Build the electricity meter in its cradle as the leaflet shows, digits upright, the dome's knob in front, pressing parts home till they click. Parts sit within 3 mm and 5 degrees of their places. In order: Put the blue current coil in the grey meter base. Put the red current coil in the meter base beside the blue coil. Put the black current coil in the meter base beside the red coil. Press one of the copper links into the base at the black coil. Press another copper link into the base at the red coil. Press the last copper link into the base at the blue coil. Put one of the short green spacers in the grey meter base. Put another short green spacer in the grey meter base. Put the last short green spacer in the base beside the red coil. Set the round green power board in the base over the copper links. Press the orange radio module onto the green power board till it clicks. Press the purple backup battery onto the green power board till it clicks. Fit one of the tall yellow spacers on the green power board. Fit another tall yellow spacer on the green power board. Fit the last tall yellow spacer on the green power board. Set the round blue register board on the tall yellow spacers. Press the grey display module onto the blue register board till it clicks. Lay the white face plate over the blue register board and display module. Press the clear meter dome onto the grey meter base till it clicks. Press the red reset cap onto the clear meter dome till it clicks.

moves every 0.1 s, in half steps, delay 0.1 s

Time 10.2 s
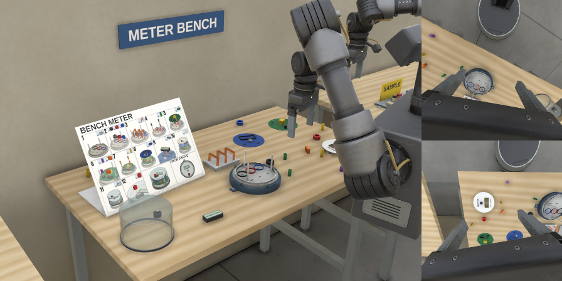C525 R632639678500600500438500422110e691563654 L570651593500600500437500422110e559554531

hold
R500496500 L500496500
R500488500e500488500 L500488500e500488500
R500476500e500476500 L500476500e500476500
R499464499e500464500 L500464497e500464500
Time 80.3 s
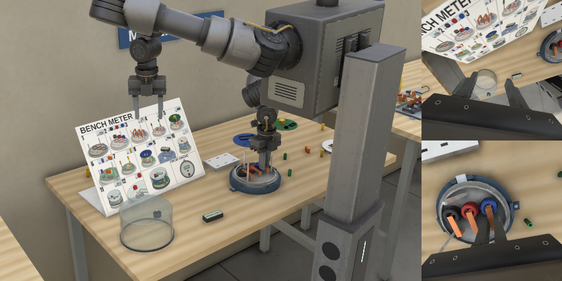C525 R550708636500600501579499562011e547614690 L452642595500600500600500503060e442546542

hold
hold
R500504500500500500510
hold
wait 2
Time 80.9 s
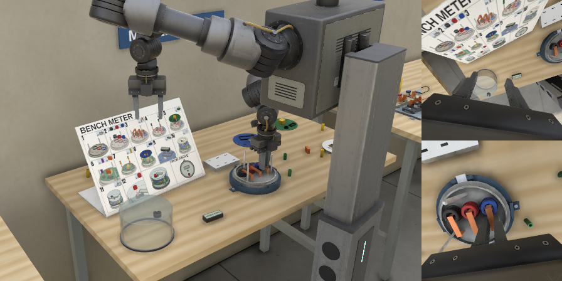C525 R550708636500600501579499562018e547614690 L452642595500600500600500503060e442547542

hold
hold
R501492498
R500482500
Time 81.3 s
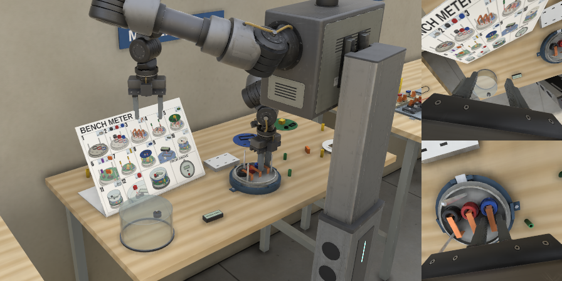C525 R550709636500600501579499562021e547614690 L452642595500600500600500503060e442546542

R499478502
R496478505497500500500
R498484503
R500492503
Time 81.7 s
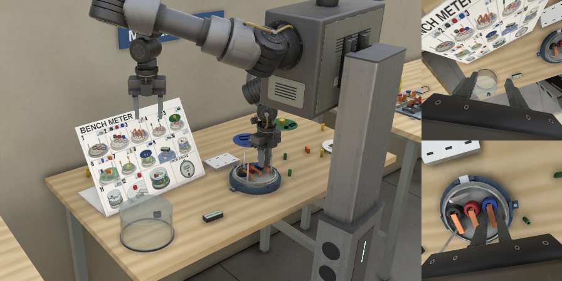C525 R549704636500600500579500562021e547610692 L452642595500600500600500503060e442546542

hold
hold
R500500500500500500479
hold
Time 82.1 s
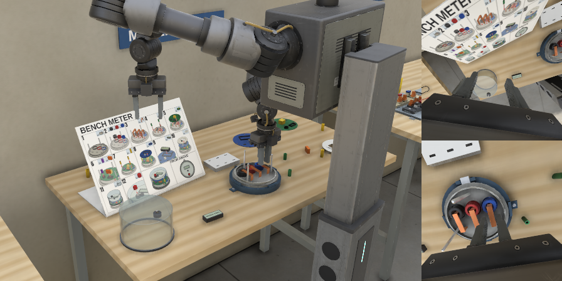C525 R549704636500600500579500562021e547610692 L452642595500600500600500503060e442546542

hold
R500500500
hold
hold
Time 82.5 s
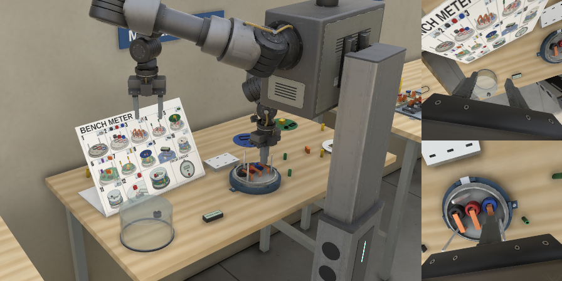C525 R549704636500600500579500562000e547610692 L452642595500600500600500503060e442546542

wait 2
R500506500
R500510500
R502516501
R502518501
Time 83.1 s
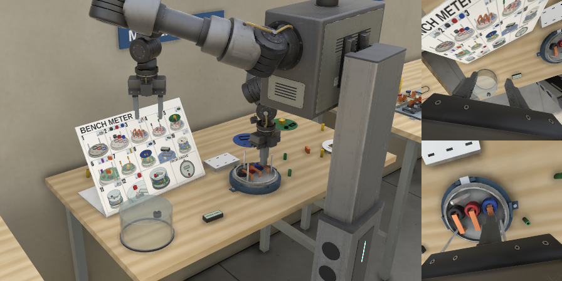C525 R549706636500600500579500562000e548612692 L452642595500600500600500503060e442546542

R500518500
R500522500
R500526500
R500528500
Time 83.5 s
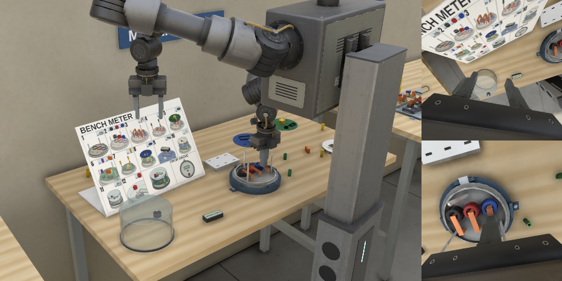C525 R549706636499600500579500562000e548612692 L453642595500600500600500503060e441546542

hold
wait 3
R500520500
R502508501500498500500
R507484500500490500500
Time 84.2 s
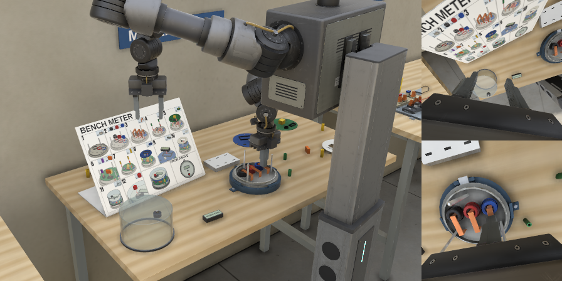C525 R549706636500600500579500562000e548612692 L452642595500600500600500503060e442547542

R514454501500480500500
R524428501500462500500
R535418504500448500529
R541426506500438500500e469422491
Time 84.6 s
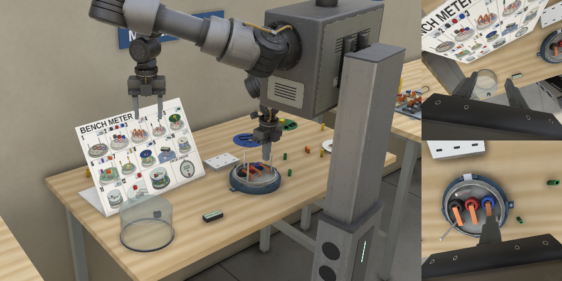C525 R553696637500600500564500576000e544603692 L452642595500600500600500503060e442546542

R545442507500432500500e467424480
R550472508501428498500e481466483
R550504508501428498500e499514492
R548540507500428500500
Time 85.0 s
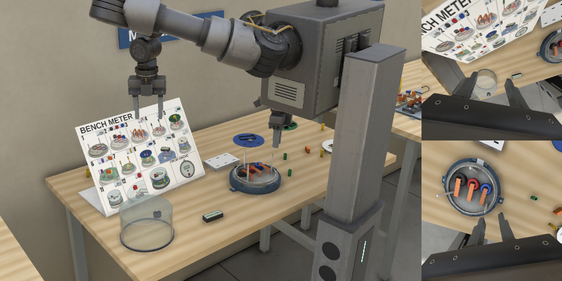C525 R562686638499600500520500598029e540595689 L452642595500600500600500503060e442546542

R545564507500430500500
R542576507500434500500
R535572507500442500500
R528558504500456500500
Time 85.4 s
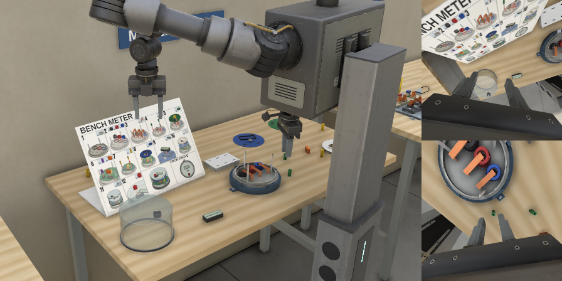C525 R572699639500600500471500596029e549613693 L452642595500600500600500503060e442546542

R518538503500470500500e536544515
R510518500500484500500e523526510
hold
hold
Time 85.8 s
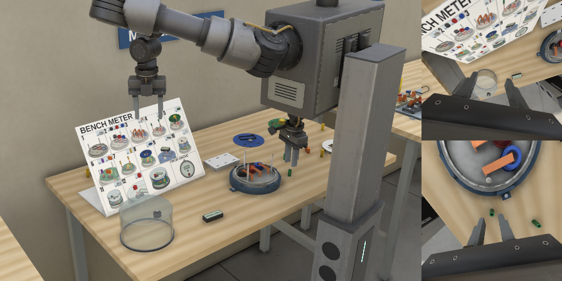C525 R575706640500600500453500588029e554619695 L452642595500600500600500503060e442546542

hold
R497512500
R497524500
R499534502
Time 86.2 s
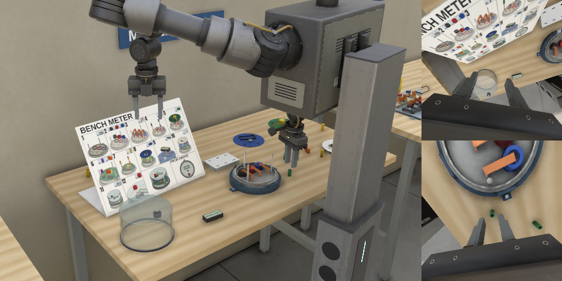C525 R574709640500600500453500589029e555621696 L452642595500600500600500503060e442547542

R500538503
R502534501
R500522500e525522507
R500510500e519516505
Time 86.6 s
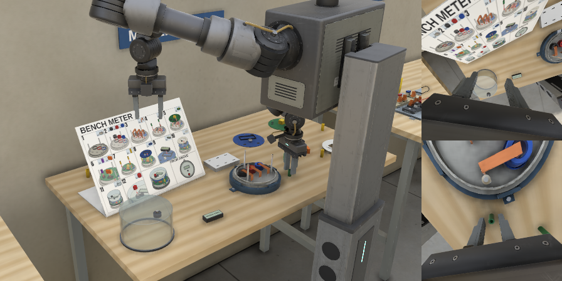C525 R574715640500600500453500589029e561626698 L452642595500600500600500503060e442546542

hold
R500500500
R500500500500500500471
hold
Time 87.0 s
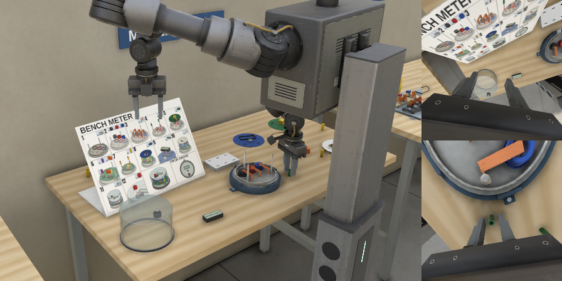C525 R574716640500600500454500589029e562627698 L452642595500600500600500503060e442547542

hold
hold
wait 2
R500492500
R498480499
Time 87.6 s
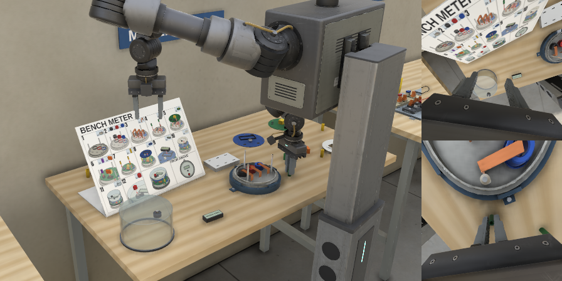C525 R575716640500600500454500589012e562626698 L452642595500600500600500503060e442547542

R492458497
R485442493
R470426490e424422467
R455418486e413396459
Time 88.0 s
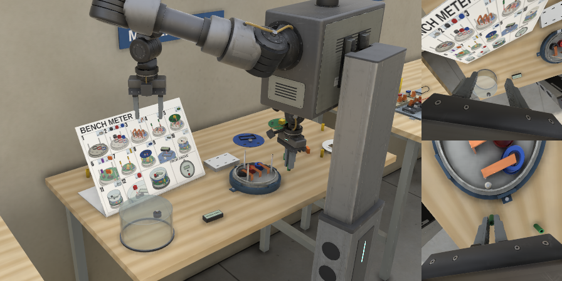C525 R572706639500600500454500589012e552616694 L452642596500600500600500503060e442547542

R445418483e427394464
R442426481
R448446485
R459470491
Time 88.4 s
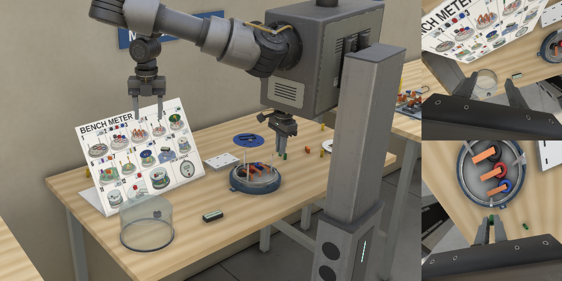C525 R561689636500600500454500589012e540597688 L452643595500600500600500503060e442547542

R476492495
R488504499
hold
R500504500
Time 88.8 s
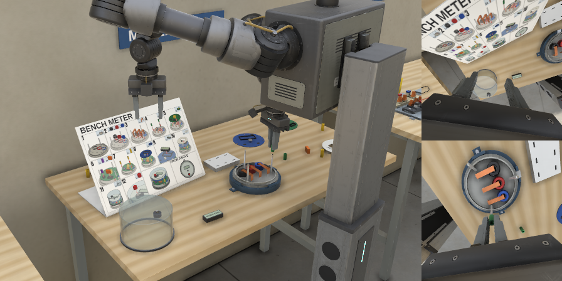C525 R556688635500600500454500589012e540596688 L452642595500600500600500503060e442547542

hold
hold
R502502501
R503508500
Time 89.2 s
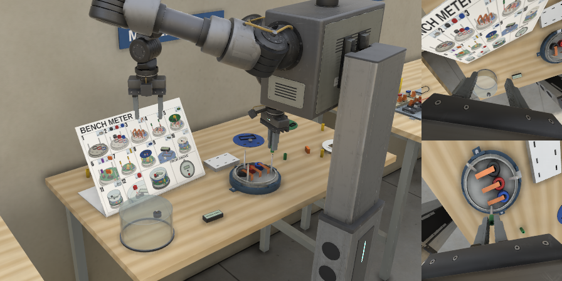C525 R556688635500600500454500589012e540596688 L452642595500600500600500503060e442547542

R503514500
R501522498
R500534500
R502548501
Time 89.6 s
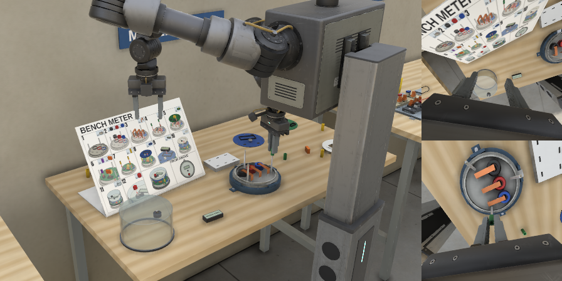C525 R556693635500600500454500589012e541601689 L452642595500600500600500503060e442547542

R500556500
R500560500
R500552500
R500538500
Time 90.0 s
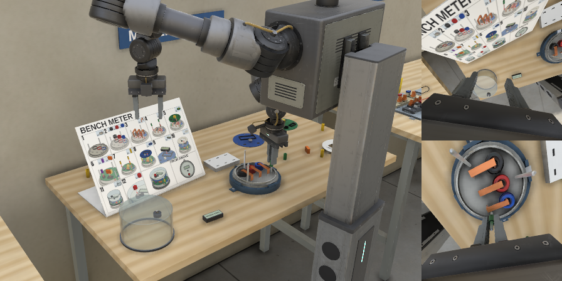C525 R556705635500600500454500589012e546611690 L452642595500600500600500503060e442547542

R500524500
R502514501
R500506500
hold
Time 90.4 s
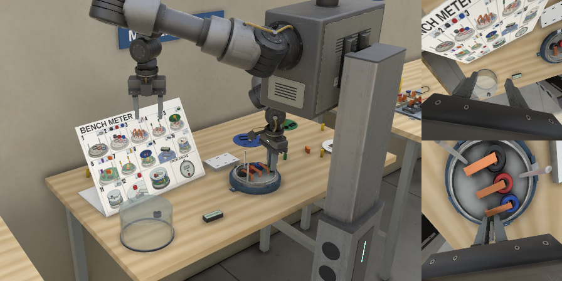C525 R556708635500600500454500589012e547614690 L452642595500600500600500503060e442547542

hold
R500502500500500500510
hold
hold
hold
